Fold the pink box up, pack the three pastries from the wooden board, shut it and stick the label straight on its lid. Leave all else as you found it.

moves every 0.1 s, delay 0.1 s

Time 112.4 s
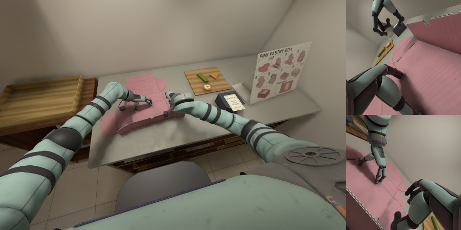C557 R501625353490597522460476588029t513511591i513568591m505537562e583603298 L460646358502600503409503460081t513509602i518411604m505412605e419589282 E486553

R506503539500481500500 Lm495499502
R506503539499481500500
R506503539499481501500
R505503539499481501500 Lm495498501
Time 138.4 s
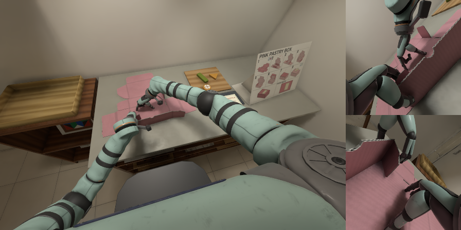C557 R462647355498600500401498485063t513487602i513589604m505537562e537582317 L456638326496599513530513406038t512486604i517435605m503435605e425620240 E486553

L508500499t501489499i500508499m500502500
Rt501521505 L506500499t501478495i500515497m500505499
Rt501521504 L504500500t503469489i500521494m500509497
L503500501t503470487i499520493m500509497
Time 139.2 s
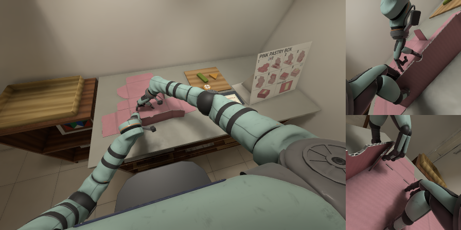C557 R463647355499600500401499485063t513488603i513589603m505537562e537582317 L461638325496599513530514406007t513466601i517448603m503444603e429621240 E486553

Rt501523504 Lt500507502i501498501m500498501
Ri501484504 Lt500504502i500500501m500500501
Rt501524505 Lt500501500
Lt500498500i500501500m500501500
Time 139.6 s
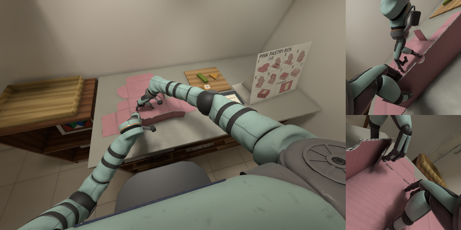C557 R463647355499600500401499485063t513488603i513590603m505537562e537582317 L461638325496599513530514406016t513473604i518447605m503443605e429621240 E486553

L500501501t500499500
L501501501t500502501i501500500m500501500
L502500501i500499500m500503500
L502500501t500502500
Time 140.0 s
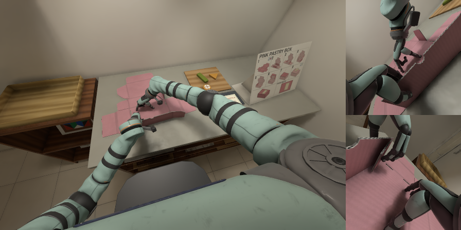C557 R463647355499600500401499485062t513489603i513590603m505537562e537582317 L461638325496599513530514406016t513474604i518447605m503444605e429621240 E486553

L501500501t500501500
Rt500522504
Li500501500
Lt500502500i500499500m500498500
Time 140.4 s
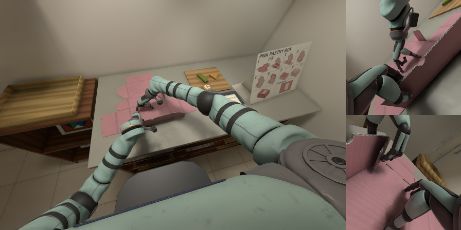C557 R463647355499600500401499485062t513489603i513589604m505537562e537582317 L462638325496599513530514406016t513475604i518446605m503446605e429621240 E486553

Ri500484503 L499500501t500503500i500498500m500497500
Lt500502500m500498500
L498501502t500505500i500495500m500496500
L496501502t500502500i500497500m500498500
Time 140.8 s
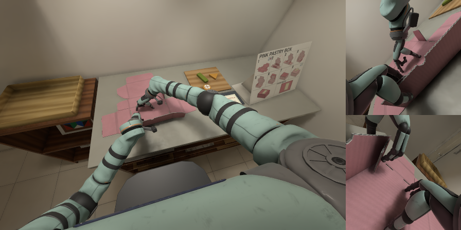C557 R462647355499600500401499485062t513488603i513589603m505537562e537582317 L462638325496599513530514406021t512477604i518443605m503444605e429621240 E486553

R503514500t501523504 L495500503t500507500i501492500m500494500
L495500503t500502500i501497500m500498500e494499502
L493500504t500506500i500492500m500494501
L490500504t500502500i500497500m500498500
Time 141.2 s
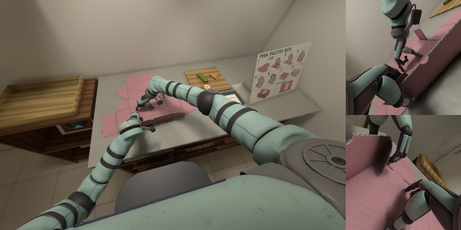C557 R463647355499600500401499485062t512488603i513589603m505537562e537582317 L460638325496599513530514406032t512482604i518436605m503439605e428621240 E486553

L487500504t501507500i500492499m500493500
Ri501484504 L483500503t501502500i500501500m500498500
L479501499501500501500t500506500i500498500m500494500
L477501495503500501500t500503500i500502500m500498500
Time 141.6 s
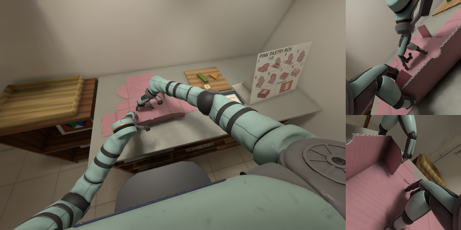C557 R463647355499600500401499485062t513489603i513589603m505537562e537582317 L453638326496599513530514406043t513488605i518431605m503434605e424620239 E486553

Rt501523504 L478499489505500502500t499508500i500495500m500493500e477496480
L481496485507500502500t500508500i500494500m500493500e477495476
L487484489505500502500t500506500e488497485
L495471496502500501500t500502500e500501500
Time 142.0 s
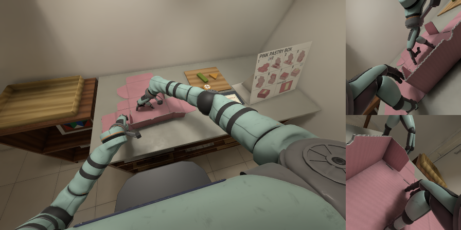C557 R463647355499600500401499485062t513489603i513589604m505537562e537582317 L445636320493597522530523407057t513496605i518426605m503426605e414618231 E486553

Rt500522504 L499469501e506502508
L500475502e508502509
Rt501521504 L499486502
Rt500520504 L499495502
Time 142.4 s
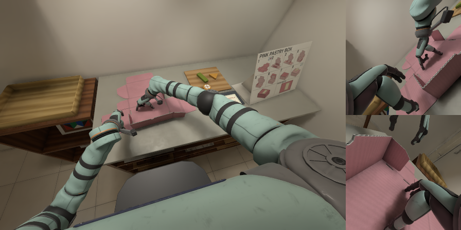C557 R463647355499600500401499485062t513489603i513589604m505537562e537582317 L444624320493597523529524408059t513497605i518425605m503425605e415619232 E486553

Rt500519504
hold
Rt500519504
Rt500518504
Li499499500
Ri502485503 Lt500503500i498496500m500508498
Lt500507500i497492500m500523489
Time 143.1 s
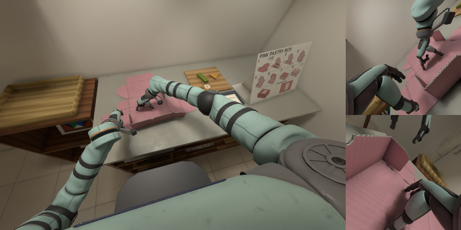C557 R463647355499600500401499485062t512488603i513589604m505537562e538582317 L444623320493597523530524408060t513497605i518424605m503425605e416619233 E486553

Rt501517504 Lt500511499i496489499m501535470
Rt500517504 Lt500510498i496491498m502527465
Lt500507499i498495499m501514474
hold
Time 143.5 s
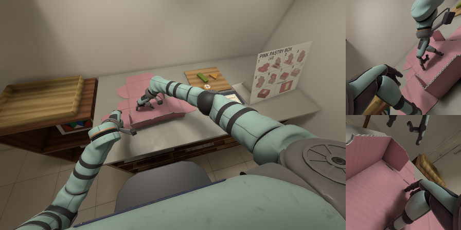C557 R463647355499600500401499485063t513488603i513589604m505537562e538582317 L444623320493597523530524408059t512508604i513413604m505461572e416619233 E486553

Rt500517504 Lm500502494
Lm500500496
Rt500516504
hold
hold
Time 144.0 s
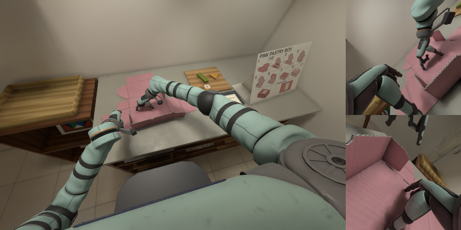C557 R463647355499600500401499485063t512487603i513589604m505537562e538582317 L444623320493597523530524408061t512511603i513411604m505463563e416619233 E486553

hold
Ri501485503
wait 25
Rt500517504
hold
hold
hold
hold
hold
Rt500516504
hold
R504512500 L499501503t500499500i500501500
R503504500 L496501508500502500500
R505495501e509495505 L493501513500505500500t500497501i500502500
R512490507e514493507 L491501518500508500500i500502501
R521488514t500508501 L489501520500511500500t500495501i500504501
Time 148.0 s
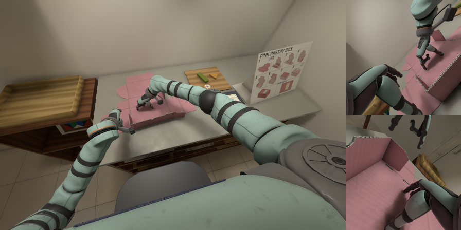C557 R464646354499600500401499485051t513495605i514580606m505537562e540581317 L443624322493597523526524407058t512509603i513413604m505463563e414617233 E486553

R526491516t500494499i499510499 L487500520500512500500
R526497515t500488498i499514498 L487499521501512500500t500496500i500504500
R518506510t500489497i499511497 L487500522501512500500t500497500i500503500
R508512505t500494498 L486502523500512499500t500491501i500510501m500500498
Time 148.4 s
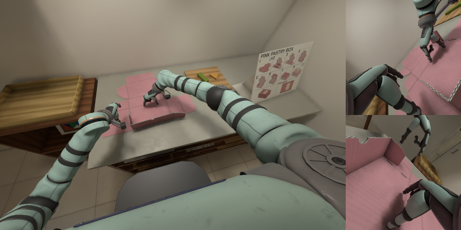C557 R474643361499600500401499485052t513496605i513584606m505537562e547580318 L437625331497597524509524403051t513504604i513418605m505463563e403610238 E486553

R503515501t500497499i500503499 L485502523500512499500t500499499i500502498m500500499
R501515499 L485501523500511500500t500498495i500503493
R503515499 L486502523500512500500t500499494
L487503525500512500500t500497494i500502494
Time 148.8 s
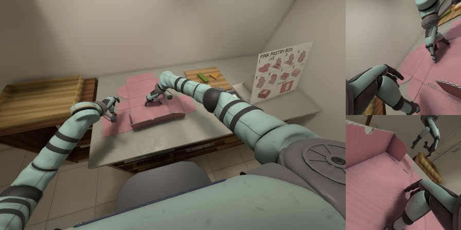C557 R475647364499600500401499485062t513488603i513589604m505537562e543581318 L431626342502597524492524403043t513499603i513424603m505463562e395602246 E486553

L487504527500512500500t500496493i500503494
Rt500503501 L487504527500512499500t500496493i500504494
Rt500503501 L486503526500511499500t500495494i500504495
L487505524500510500500t500495500i500505500
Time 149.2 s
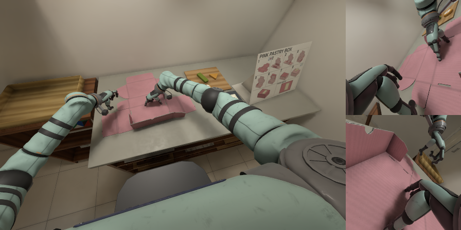C557 R475647364499600500401499485062t513488603i513589604m505537562e542581319 L425627354506597523474524406036t513494595i513428594m505463562e391593254 E486553

Rt499504501 L490512518500508500500t500487498i501512497m500500498
L493518513500506500500t500498499i500500499m500500501
L495526508t501493497i501506497m500500499
Rt499505501 L497531504t500505499i499495500m500500501
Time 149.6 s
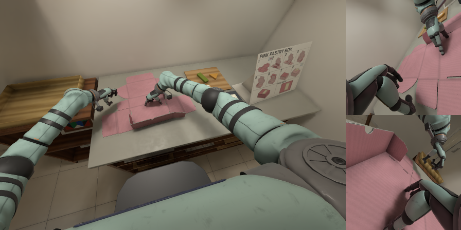C557 R475647364499600500401499485062t513488603i513589604m505537562e542581319 L420632361510597522463524410022t513485592i514437591m505463561e392590261 E486553

L499531501t500504499
L500526501
Rt499506502 L500515501
R504514498
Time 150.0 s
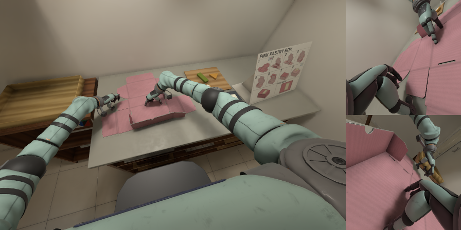C557 R475647364500600500401500485062t513488603i513589604m505537562e542580319 L419644362510597522462524411028t513488591i513433591m505463562e397594262 E486553

Rt498506501
R504514499t499506501
Ri501499500
Rt499507501
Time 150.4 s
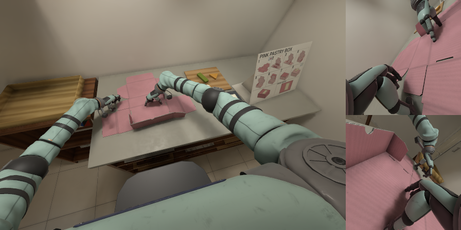C557 R475647364500600500401500485062t513488603i513590604m505537562e542581319 L419646362510597522462524411029t513489591i513432591m505463562e398595262 E486553

hold
Rt499505501i501497501 L500501502500501500500
Rt498505500i500495501
Ri500493502
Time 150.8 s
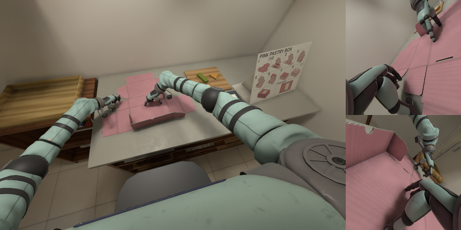C557 R475647364501600500401501485062t513489603i513591603m505537562e542580319 L419646362510597522462524411029t513489591i513432591m505463562e398595262 E486553

Ri500492503
Rt498507501i500490503
Ri500488503
Rt498507502i500487504
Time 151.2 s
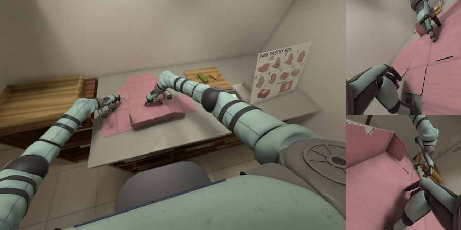C557 R475647364500600500401500485063t513488602i513590603m505537562e542580319 L419646362510597522462524411029t513489591i513432591m505463562e398595262 E486553

Ri501485504
Ri501484504
Ri501485503
hold
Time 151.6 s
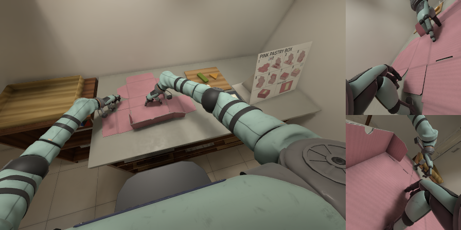C557 R475647364499600500401499485063t513487602i513588604m505537562e542581319 L419646362510597522462524411029t513489591i513432591m505463562e398595262 E486553

hold
Rt498508501
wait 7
Rt498508502
hold
Ri502485503
Rt498509502
hold
hold
hold
Rt497509502 L503504501
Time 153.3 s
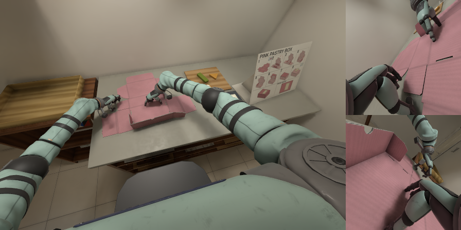C557 R475647364499600500401499485063t513487602i513589604m505537562e542581319 L419646362510597522462524411029t513489591i513432591m505463562e398595262 E486553

L505508502
L507506503
L509502504
L512502505
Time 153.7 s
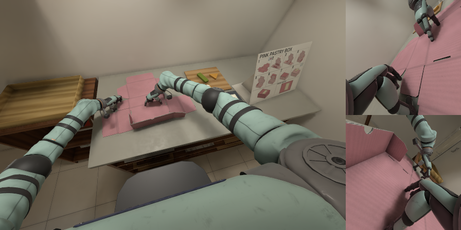C557 R475647364499600500401499485063t513487602i513588604m505537562e542581319 L421648362510597522462524411029t512489590i513432591m505463562e399595263 E486553

L513502506
L511502505
L509502505t506498500
L507499505t509497500
